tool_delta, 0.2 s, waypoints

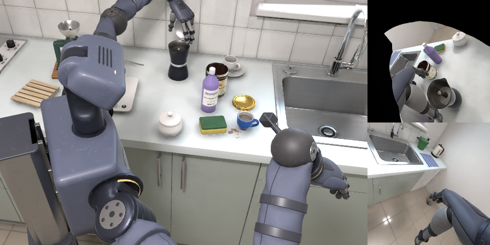R 290 639 470, 0 100 0, 93 0 37, 96, tips 15 -12 123, 21 106 124, 4 106 125, -13 107 122, -28 104 102. L 8 752 1323, 0 100 2, -65 -1 76, 96, tips 15 12 123, 23 -105 124, 6 -107 125, -10 -40 71, -22 -39 62. Base. Camera 948, 2 68 73, 100 -3 0

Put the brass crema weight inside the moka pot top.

R500500500 L510509501500500485480t500488501i500518501m500513500r500500496l500500499 B500500500
